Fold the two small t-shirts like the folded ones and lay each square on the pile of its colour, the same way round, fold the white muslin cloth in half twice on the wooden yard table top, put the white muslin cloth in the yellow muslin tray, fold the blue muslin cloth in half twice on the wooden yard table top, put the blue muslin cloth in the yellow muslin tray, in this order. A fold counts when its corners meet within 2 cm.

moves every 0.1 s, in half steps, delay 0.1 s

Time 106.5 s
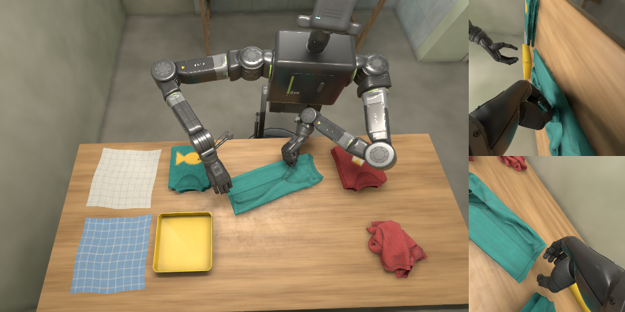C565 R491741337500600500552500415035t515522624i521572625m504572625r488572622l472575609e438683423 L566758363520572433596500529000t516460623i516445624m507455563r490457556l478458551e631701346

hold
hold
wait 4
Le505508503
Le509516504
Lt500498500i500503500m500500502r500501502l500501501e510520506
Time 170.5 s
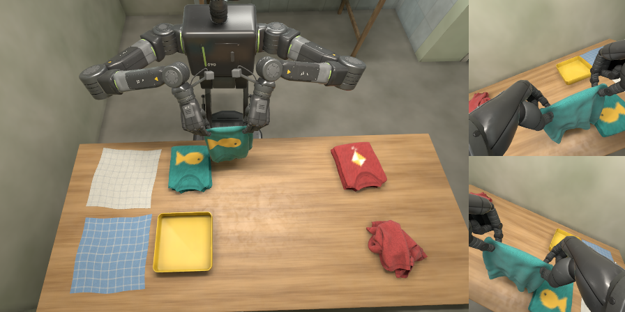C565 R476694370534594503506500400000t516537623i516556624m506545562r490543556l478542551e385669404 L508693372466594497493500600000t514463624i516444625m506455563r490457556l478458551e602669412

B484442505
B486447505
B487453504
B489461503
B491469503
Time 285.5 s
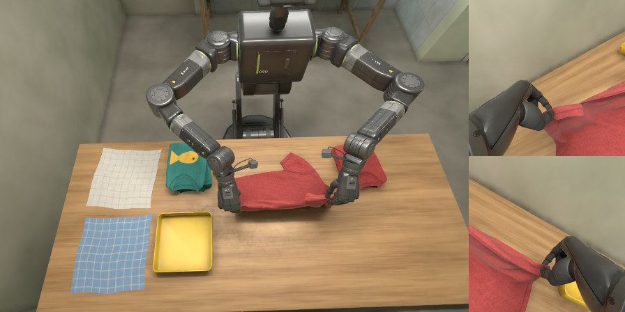C565 R506732308521598496504495400000t515539623i517554624m507545563r490543556l478541551e439680391 L585717311480598495497505600000t516462623i517447624m506455562r490457556l478458551e649675397

R501524478 L503524476496500500500
R501524478496502500500 L501524476
R501524478496500500500 L501524478496500500500
R501522476496500500500 L501524478496498500500
R501522476496500500500 L501522476494498500500
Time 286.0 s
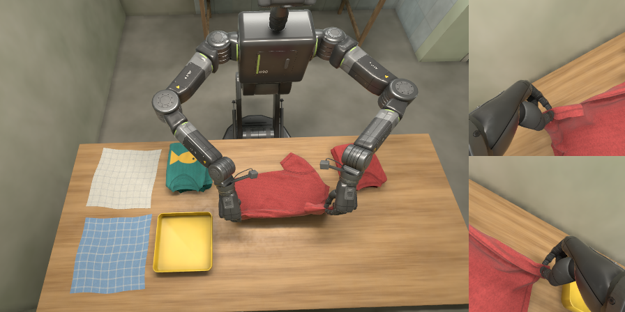C565 R506739302521598494504493400000t515539623i517554624m507545563r490543556l478541551e443684388 L585724304480598492497507600000t516462623i517447624m506455562r490457556l478458551e645679394

R501520478496500500500 L501520478
R501520476494500500500 L503520478496500500500
R501520476494500500500 L501520476494500500500
R501520478494502500500 L499520476
R501518478 L501518478496500500500
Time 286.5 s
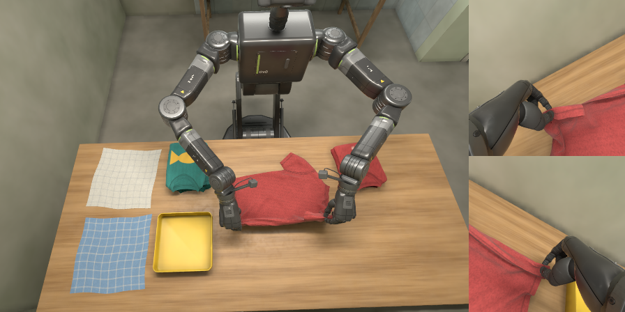C565 R506746295521597490504489401000t515539623i517554624m507545563r490543556l478541551e448688386 L586731297480597488496511599000t516462623i517447624m506455562r490457556l478458551e642683392

R501520478496500500500e522510489 L501518478494500502500
R501518476494500500500e522510489 L501520478494500502500e482510489
R501518476494500500500 L503518476494500500500
R501518476494500500500 L501514476494500500500
R501516480494500500500 L501518480496500500500
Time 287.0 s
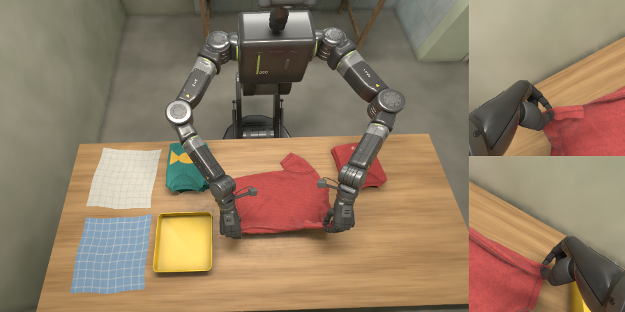C565 R507751288521597486503485401000t515539623i517554624m507545563r490543556l478541551e453692384 L586736290480597484497515599000t516462623i517447624m506455562r490457556l478458551e637686389

R500510488 L500510488496500500500
hold
hold
hold
hold
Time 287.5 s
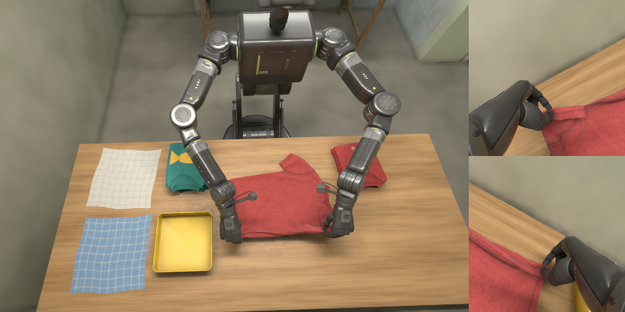C565 R507754284521596484503483402000t515539623i517554624m507545563r490543556l478541551e456694383 L586739287480596482497517598000t516462623i517447624m506455562r490457556l478458551e635688388

hold
R500496504
R500496504
hold
hold
L500498508500498500500
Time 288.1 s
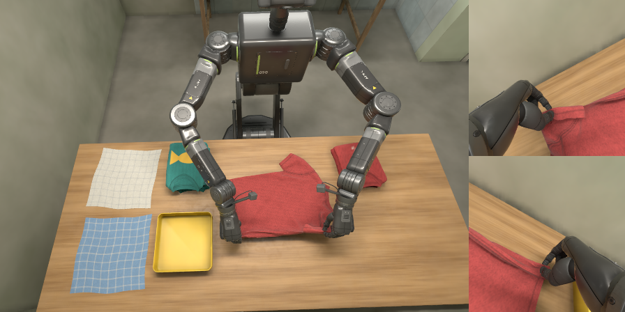C565 R507754285521596484503483402000t515539623i517554624m507545563r490543556l478541551e456694383 L586739287480596482497517598000t516462623i517447624m506455562r490457556l478458551e635688388

R500498504502498500500 L497498514502498500500
L497500520504498500500
R500498506504498500500 L497502522504498500500
R500498506504496500500 L495504526504496500500
R500498506504496500500 L495506530504496500500
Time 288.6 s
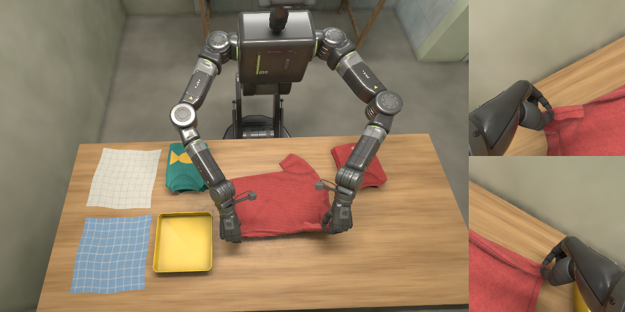C565 R507754285521597487505485401000t515539623i517554624m507545563r490543556l478541551e456694383 L585740291480597484495515599000t516462623i517447624m506455562r490457556l478458551e637688389

R500500506506496500500 L495508536506496500500
R498502508506494500500 L494510540508496500500
R498502508508494500500 L494514542508496500500
R500502510508494500500 L492516544506494500500e514500509
R502504510506494502500 L492522546508494500500
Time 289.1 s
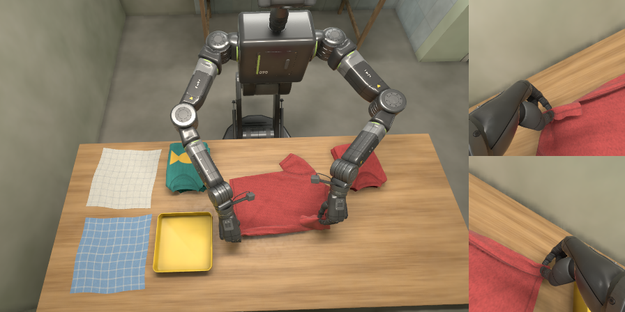C565 R506755286522597493509491401000t515539623i517554624m507545563r490543556l478541551e456694382 L584743301480597489491509599000t516462623i517447624m506455562r490457556l478458551e641688392

R500506510506494502500 L492524546508494500500
R498506510506496500500 L492528544508496500500
R498506510506496500500 L492530540506496502500
R498508510506498500500 L495530536506498502500
R500506510504498500500 L495528532504498500500
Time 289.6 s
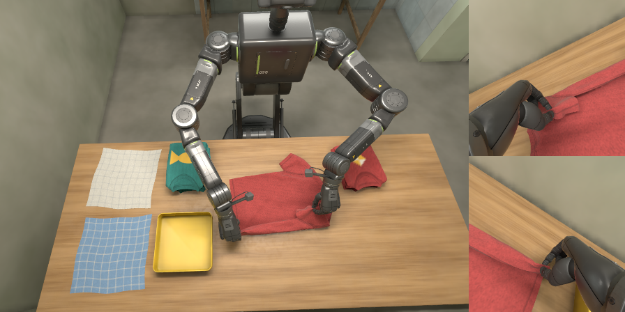C565 R506757289521598500514497401000t515539623i517554624m507545563r490543556l478541551e457695382 L582751312480598494486503599000t516462623i517447624m506455562r490457556l478458551e645690394

R500506510504498500500 L495524528504498500500
R498504508 L497522524
R498504508 L497518518502500500500
R498502508502500502500 L497516514
R500502506 L497512514502500500500e500498500
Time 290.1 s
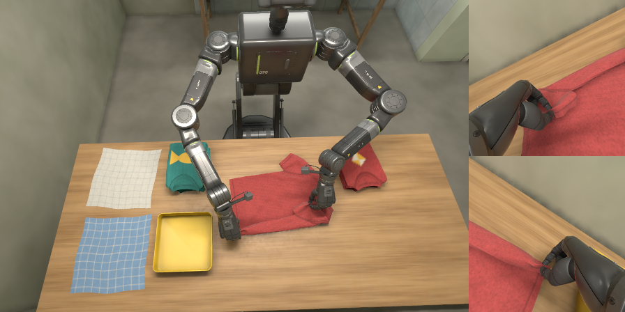C565 R506759291521598502515499401000t515539623i517554624m507545563r490543556l478541551e457696382 L581757318480598496485501599000t516462623i517447624m506455562r490457556l478458551e646694396

R502500504 L498510512
L500504506
hold
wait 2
R500500504 L500500504
L500504506
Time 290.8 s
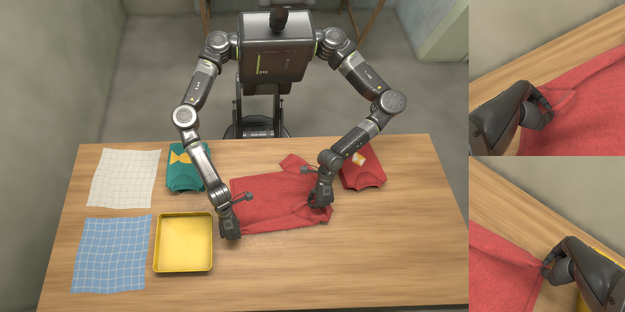C565 R506760291520598503515500401000t515539623i517554624m507545563r490543556l478541551e457696382 L581759319479598497485500599000t516462623i517447624m506455562r490457556l478458551e646694396

R498502504t501508498i501494498m500500502r500499502l500499501 L500506508t500493498i501506498m500500502r500501502l500501501
Rt500500499i500501500m500499507r500499504l501498505 Lt499500500i500498500m500502507r500501504l501503503
R500500504t500495501i499506501r500497507 L498500506t500504501i499493501m500503508r500503507l501502507
Rt500494501i499507501m499499508r500498507 L498500506t499506501i498492501m500501508r500502507
Rt500492501i499509501r500499505l500500502 Lt499508501i498491501r500501505l500500504
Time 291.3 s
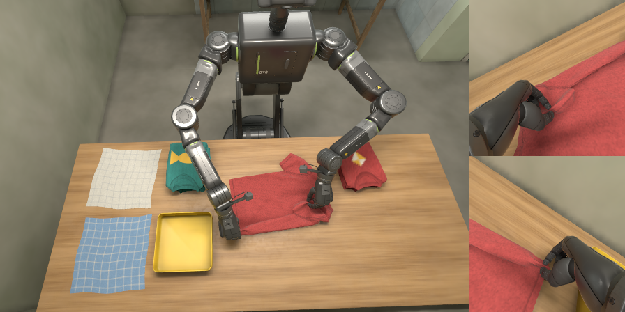C565 R506761291520598503515500401000t515536624i516557625m507544569r490541562l479539555e457696383 L581761321480598497485500599000t515464624i516443625m507457570r490459562l479461556e647695396

R500498504t499496501i499505501r500500502l500500502 L500498504t500504501i499496501m500500502l500500502
Rt500495500i500505500m500500502r500500502 L500498506t500505500i499495500m500500502r500500502
Rt500498500i500502500l500500502 Lt501502500i500498500
R500498504t500495500i499504500 L500498504t500505500i500495500
Rt500498500i499502500 L498498504t500502500i500498500
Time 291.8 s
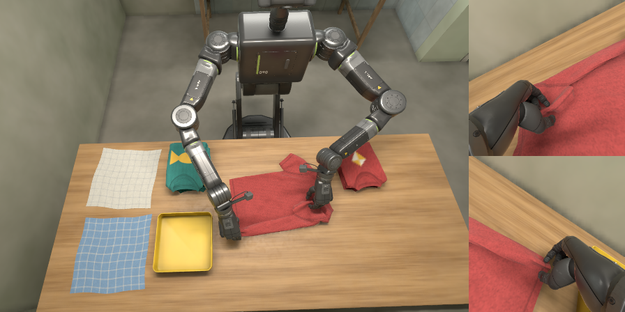C565 R506761292520598503515500401010t515529624i516565625m506543574r490540566l478539558e457696383 L581761321480598497485500599010t515471624i515435625m507457574r490460566l479461559e647695397

Rt500496500i499504500l501500501 Lt500504500i500496500
R500496504i500503500 L498498504
Ri500503500
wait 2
R500498502t500499500i500501500 Lt500501500i500499500
hold
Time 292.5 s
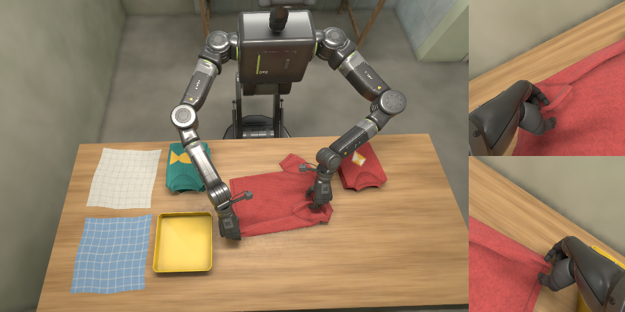C565 R505761292520598503515500401018t515524624i515570625m506543575r490540566l479539559e456696383 L581761322479598497485500599017t515476624i515430626m507457574r490460566l479461559e647695397

L500496502
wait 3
R500476506498496500500 L500476504498502498500
R500454508496494502500e484472501 L500456506496504496500
R498448510494494504500 L498450508496506496500
R500460512494492504500 L498460508496508494500
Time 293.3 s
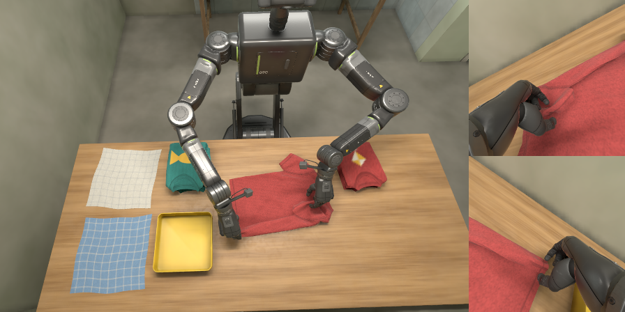C565 R505755293519598502518498402018t515524624i515570625m506543575r490540566l479539559e454693383 L580755322481598496487502599018t515476624i515430626m507457574r490460566l479461559e648693397

R500472512494490506500 L498472508494510494500
R500480512494490506500 L498482510494510492500
R501488516492488506500 L497488514494512492500
R499488520490486506500 L495486518494514492500
R501488526490484506500 L495486520492518490500
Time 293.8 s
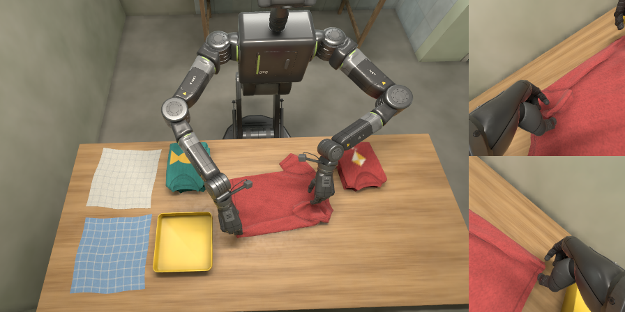C565 R505750296514599497527493404018t515524624i515570625m506543575r490540566l479539559e449689385 L580750325487599492496507600018t515476624i515430626m507457574r490460566l479461559e650690398

R501486528490484508500 L495488524492520488500
R503488532488482508500 L493490528490522488500
R503488534486480507500 L491490532490522488500e512488508
R500490538484478509500 L491490536488524488500e514486511
R502490540482476509500i500499500 L490488538487528485500
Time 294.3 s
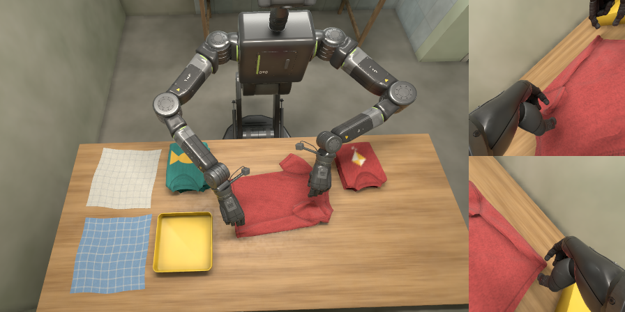C565 R506747303508599487543485411018t515524624i515570625m506543575r490540566l479539559e442688389 L579747331496599486517515598018t515476624i515430626m507457574r490460566l479461559e653688400

R502492544484474507500 L488492542487530485500
R502494546484472507500 L488494544487530485500
R502494548482472507500 L488494548485530485500
R502496550482472507500t501501500i500499500e469494527 L490494548485530485500t500499500i500501500
R502496550484472509500i499500500 L490496548487530485500
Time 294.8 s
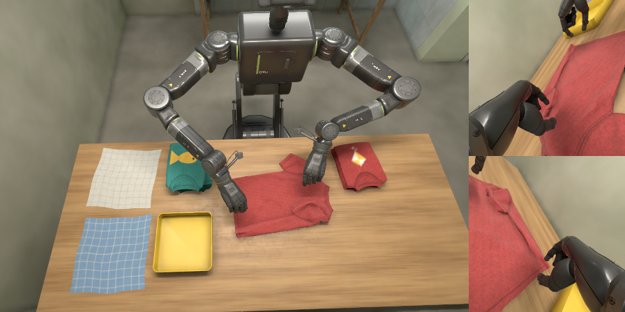C565 R506745314506596472565475428018t515524624i515569625m506543574r490540566l479539559e432688397 L576745342504596472545523586018t515476624i515430626m507457574r490460566l479461559e657686404

R502496546484474509500 L490498544486530487500
R502500544486474509500 L490500542486528487500
R502502544486474509500 L490502542489526486500
R502500542486474509500 L490502542489526486500e504492506
R502504542488474512500 L492504540489524486500e506492506
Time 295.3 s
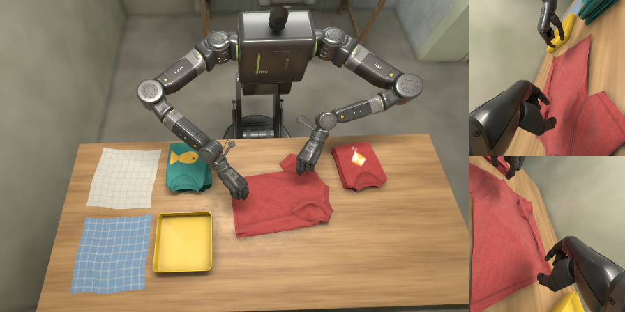C565 R506745325506591459582473450017t515525624i515569625m506543574r490540566l479539559e426687403 L573745353507591459568525569017t515475624i515431626m507457574r490460566l479461559e661687408

R504506540488476512500 L492506538491524486500e504498506
R504508538488478512500 L493508536491522484500
R505508536490478512500 L493510534491522484500
R503508536490478512500 L493510534491520486500
R503510534490478510500 L493510532491520486500
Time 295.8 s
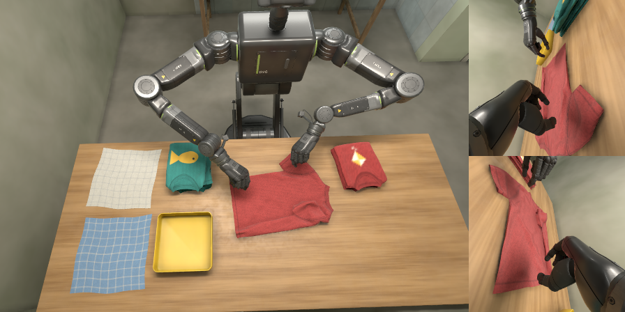C565 R507747335506587451593478472017t515525624i515569625m506543574r490540566l479539559e422685407 L571747361510585449584520550017t515475624i515431626m507457574r490460566l479461559e662686410

R505512534490480510500 L493510532493518486500
R505510530490480510500 L493510530492518488500
R503512528490482510500 L495512528492516488500i500501500
R503510524490484510500 L495512524492516488500
R503510526490484510500 L495510524492516488500
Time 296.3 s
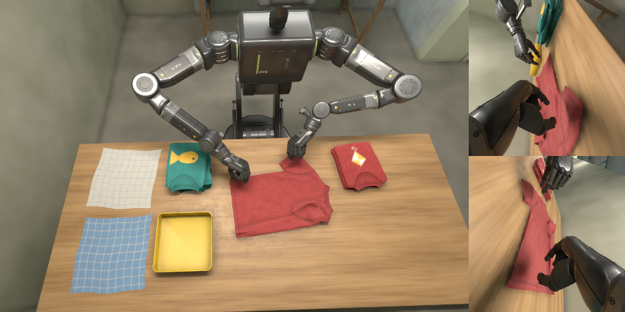C565 R508750342507582443598485491017t515525624i515569625m506543574r490540566l479539559e421683409 L570751369511580441593512534017t515475624i515431626m507457574r490460566l479461559e662688410

R503508524490484510500 L495508522490514490500
R503510524492484508500 L495510522492512490500
R503510522492484508500 L497510522492512490500e494502494
R503508518492486508500 L497510520492512490500
R502504512 L498506512
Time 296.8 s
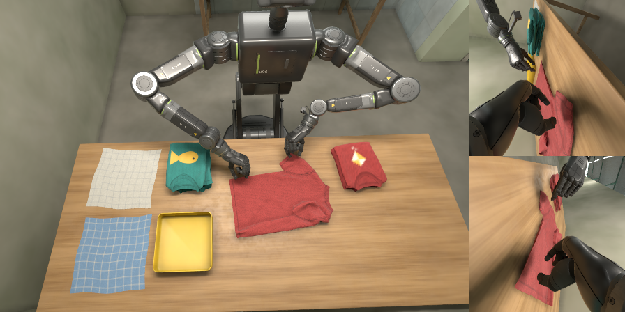C565 R509753348510577437600493507017t515525624i515569625m506543574r490540566l479539559e420683410 L569753374511574434597505522016t515475624i515431626m507457574r490460566l479461559e661689409

R502502506498498502500
hold
L500498500500502500500
hold
L502498502500500500500
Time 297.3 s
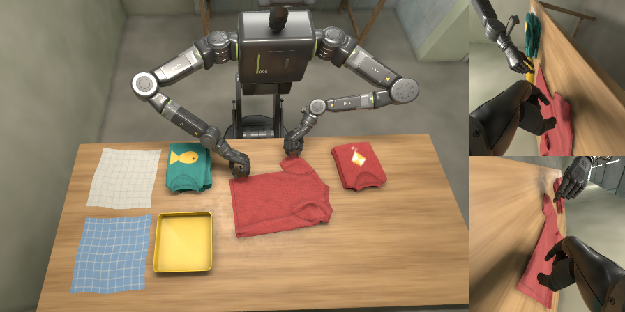C565 R509754349510576436599494509017t515525624i515569625m506543574r490540566l479539559e420683410 L568754375510573432598503519016t515475624i515431626m507457574r490460566l479461559e660690408

hold
hold
hold
R500498500
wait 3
R500502500 L500502500
R500508500500498500500 L502508500500502500500
R500510500 L502512502
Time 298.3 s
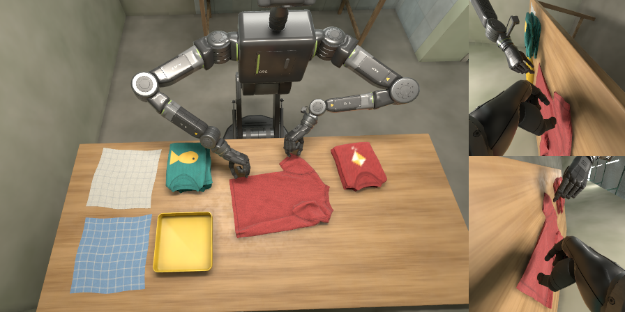C565 R509754349510576436599494509017t515525624i515569625m506543574r490540566l479539559e420683410 L568754375510573433598503519016t515475624i515431626m507457574r490460566l479461559e660690408

R500512500500498502500 L502512502500502498500
R500514500 L502514502500504498500
R500518500500496500500 L504518502
R500518500 L504520502500502500500
R500516498 L502518502500502500500
